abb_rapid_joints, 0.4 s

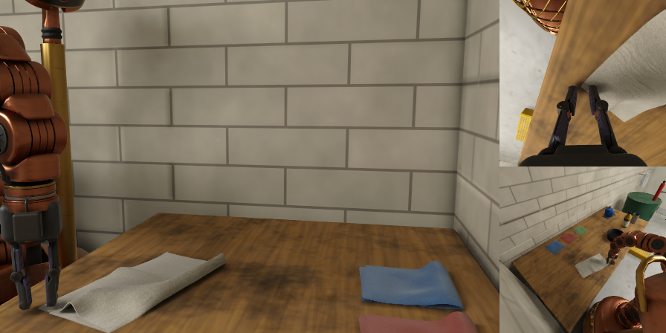R joints -19 1 15 27 -33 23 -134, 433 58 24, 0 0 -100, 28 96 0, 21. Torso joints 445. Camera 1121 -24 297, -84 52 -15, 53 85 0
MoveAbsJ [-19.4,1.3,15.3,27.5,-33.0,23.0,-133.8], vmax, fine, tool0;
g_MoveTo 21.3;
Set_torso [445.3];

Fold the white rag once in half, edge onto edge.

MoveAbsJ [-17.2,0.6,14.6,27.0,-30.9,24.3,-128.5], vmax, fine, tool0;
g_MoveTo 33.0;
